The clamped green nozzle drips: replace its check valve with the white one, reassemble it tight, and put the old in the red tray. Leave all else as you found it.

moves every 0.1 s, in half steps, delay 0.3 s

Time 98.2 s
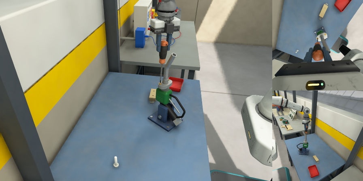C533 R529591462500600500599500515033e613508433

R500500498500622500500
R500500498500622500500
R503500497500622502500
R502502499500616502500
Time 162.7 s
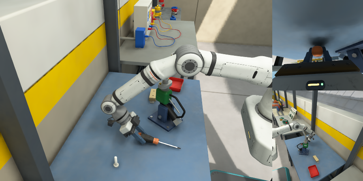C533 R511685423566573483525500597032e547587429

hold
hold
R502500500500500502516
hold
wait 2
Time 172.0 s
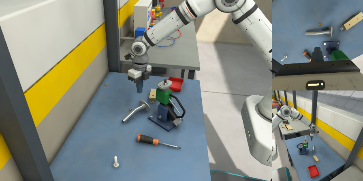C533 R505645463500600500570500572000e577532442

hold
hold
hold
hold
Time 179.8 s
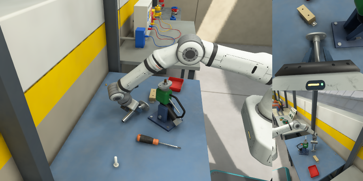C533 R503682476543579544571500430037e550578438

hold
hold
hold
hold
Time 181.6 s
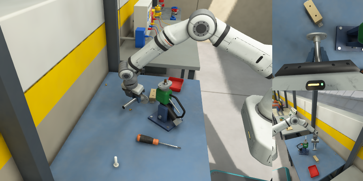C533 R502670482518596523580500440020e562554449

R497492522464484522500
R497490522462484522500
R497490522462484520500
R497490522463484518500
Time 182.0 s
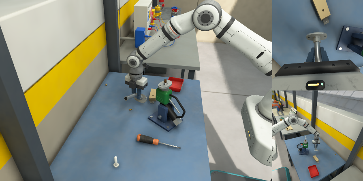C533 R501668487500600499586500449020e568551459

R497490522461484518500
R499490522459484517500
R499490522459484515500
R499490520462484514500
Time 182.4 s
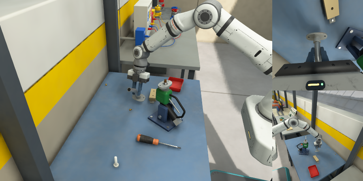C533 R501666492487595472591500459020e572556470

R499492520462486512500
R500498518465488510500
R501514515473490508500
R501532506485494505500
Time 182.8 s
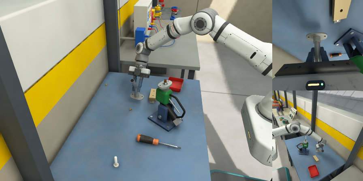C533 R500664496482581445595500469020e573569481

R500540502
R500536500
R500522500
hold
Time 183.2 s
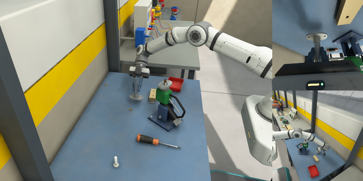C533 R500668499482570431597500475020e572583486

hold
hold
R502500500
R502504500
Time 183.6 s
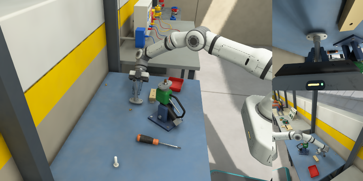C533 R500672499482570431597500475020e572585486

R500506500
R500508500
R500508500
R500506500
R500506500
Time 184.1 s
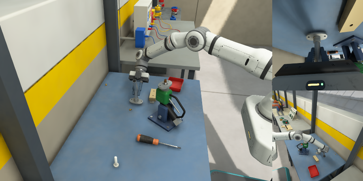C533 R500674499482570431597500475020e572586487

R500506500
R502506500
R500500500
hold
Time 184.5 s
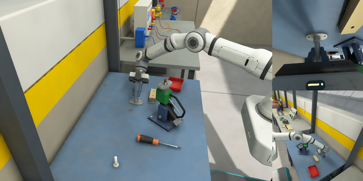C533 R500675499482570431597500475020e571587487

hold
hold
hold
hold
R502500500500500500520
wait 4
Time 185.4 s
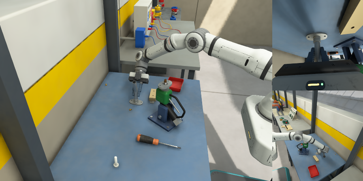C533 R500675499482570431597500475020e571587487

hold
hold
hold
R504480517
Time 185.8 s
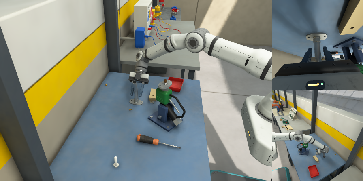C533 R500675499482570431597500475040e571587487

R510460535
R518444547502498500500
R527436543504494499500
R543430516513482497500
R563428486523470497497
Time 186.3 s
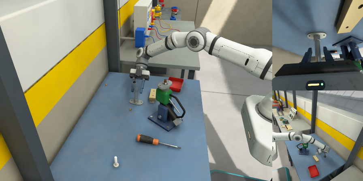C533 R502668505482571431597500475040e574585489

R574426464529462499500
R578426457531460497500
R573426451531458499500
R566424448533458501500
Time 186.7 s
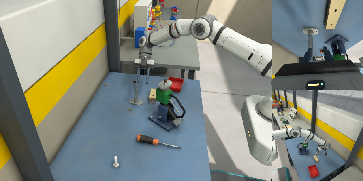C533 R513654504495580440600501493037e578564484

R557424441532456503500
R549422438531456507497
R539422431531458509500
R529422429530458511500
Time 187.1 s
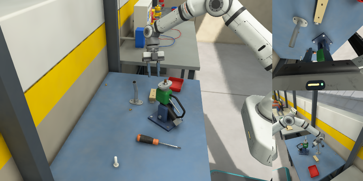C533 R527638494508591460597501523037e586537468

R520424424528458513500
R512428423527460517500
R509444424525462518500
R508464432521466515497
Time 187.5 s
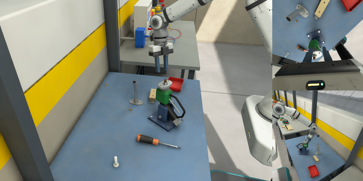C533 R533622479509598484586500551034e598518449

R504500458512478509500
R500526484503492505497
R499526498
R500510500500500500500
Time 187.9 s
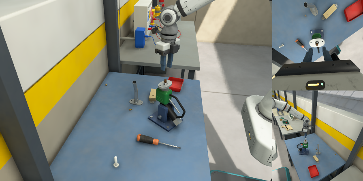C533 R535615466500600500572500570033e609509436

hold
hold
R500500502
hold
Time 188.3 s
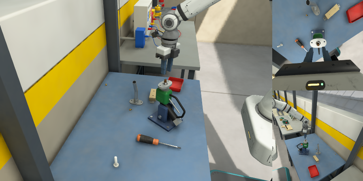C533 R535618465500600500571500570031e609510436

hold
R500516500
R501532502500500500497
R501544502
R501544502500500500497
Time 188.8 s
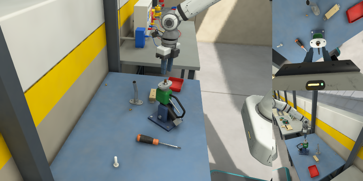C533 R535619465500600500571500570031e608510437

R501538502
R500528502
R500514502
hold
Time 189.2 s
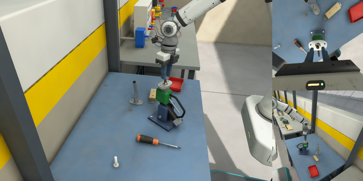C533 R535627466500600500571500570027e604512439

hold
R500500500500500500493
hold
hold
hold
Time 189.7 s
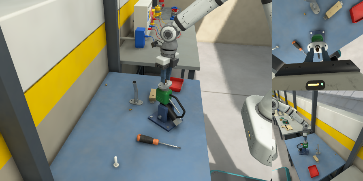C533 R535630466500600500571500570027e603513439

R502500499500500500493
hold
R500500500500500500496
hold
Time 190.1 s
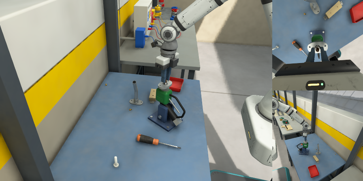C533 R535630466500600500571500570013e603513439

R500500500500500500497
hold
R500500500500500500497
R500500500500500500497
R500500500500500500497
R500500500500500500497
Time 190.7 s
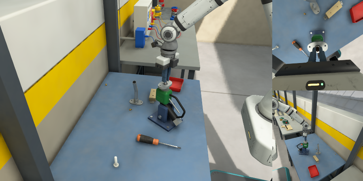C533 R535630466500600500571500570010e603513439

R500500500500500500497
R500496500500500500497
R500476500500500500497
R500454500500500500497
R502438500
R500436498
R490440489500500500497
R477450476500500500497
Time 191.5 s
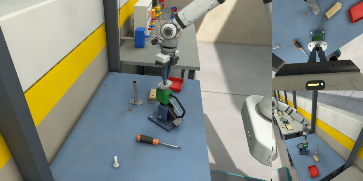C533 R535624466500600500571500570010e607511437

R456474453500500500497
R437500434500500500497
R427524425498500500497
R428540428498500500497
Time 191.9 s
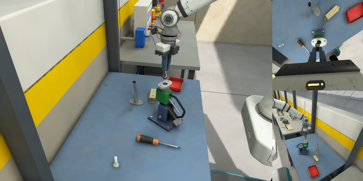C533 R532613463500600501571500570010e608510434

R432548429500500500497
R432550429500500502497
R432550429500500502497
R432550431500500502497
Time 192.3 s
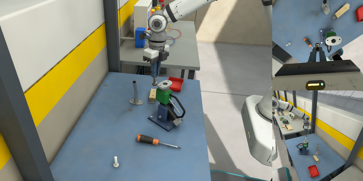C533 R518618448500600500571500570010e596516431

R432550431500500500497
R434550431498500500497
R434550431498500501497
R434548429500500502497
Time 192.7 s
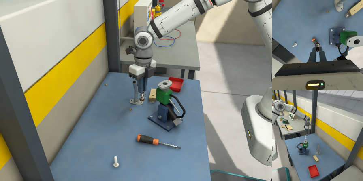C533 R503629433500600501571500570010e582525426

R432548429500500502497
R432550431500500500497
R434550431500500500497
R436550432500500502497
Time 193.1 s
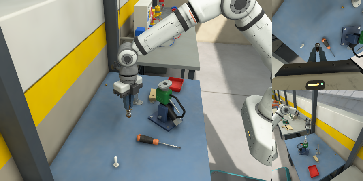C533 R489639419500600500571500570010e569537419

R446556442500500502497
R459562457500500502497
R477556476498500501497
R490542489
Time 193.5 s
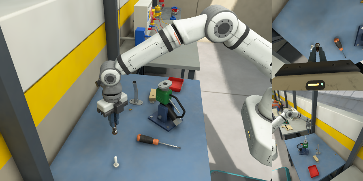C533 R475650405500600500571500570010e558554412

R498522500
R500508502500500500497
R502500500500500500497
R502498500500500500497
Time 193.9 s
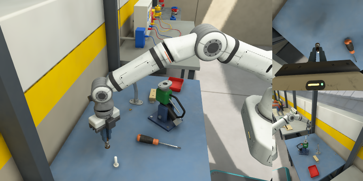C533 R471660400500600499571500570010e555562411

R500498500500500500497
R500498500500500500497
R502500500500500500497
R500498500500500500497
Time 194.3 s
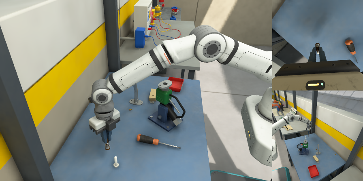C533 R471661400500600499571500570010e555562411

R500498500500500500497
R500500500500500500497
R502502500500500500497
R500518500502500500497
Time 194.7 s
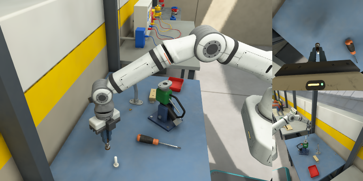C533 R471661400500600499571500570010e555562411

R500536500502500500497
R500552500500500500497
R502554500500500500497
R502548500500500500497
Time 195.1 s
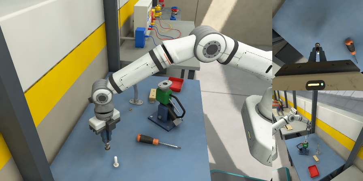C533 R471663400500600500571500570010e554564410

R500538500500500500497
R500524500500500500497
R500516500500500500518
R500506500
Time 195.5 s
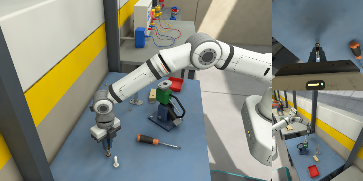C533 R471674400500600500571500570010e552570410

R500502500
hold
hold
hold
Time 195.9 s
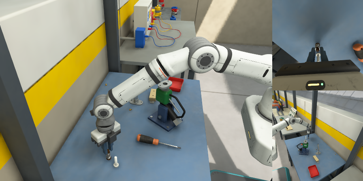C533 R471677400500600500571500570026e551571410

R500512500
R500524500
R500528500
R500522500
hold
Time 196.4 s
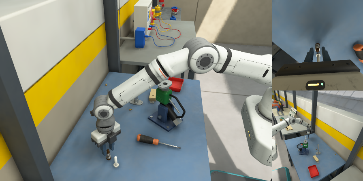C533 R471679400500600500571500570028e551573410

hold
R500500500
R502500500500500500497
hold
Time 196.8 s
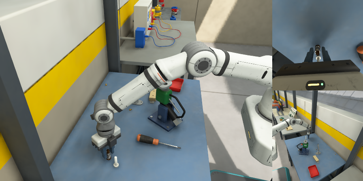C533 R471682400500600500571500570028e550575410

R500498500500500500497
hold
R500500500500500500497
hold
R500500500500500500497
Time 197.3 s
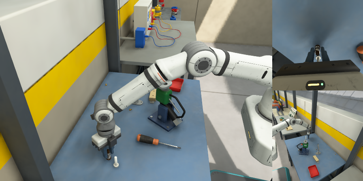C533 R471682400500600500571500570023e550575410

hold
R500500500500500500497
hold
hold
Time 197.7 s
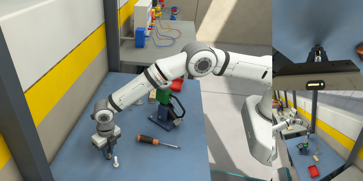C533 R471682400500600500571500570018e550575410

hold
R502480500
R502458500
R500442500
R500440500
R500444500
R505452497
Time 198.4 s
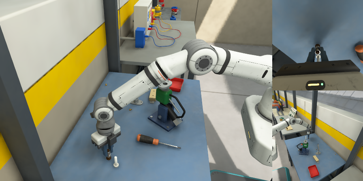C533 R471677401500600500571500570018e552570410

R516470483
R530488468
R538500460
R538504460
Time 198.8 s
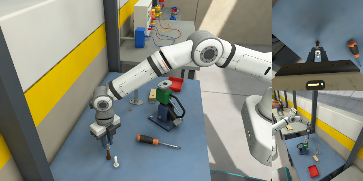C533 R472666400500600500571500570018e554564410

R527514471
R514520485
R505518495
hold
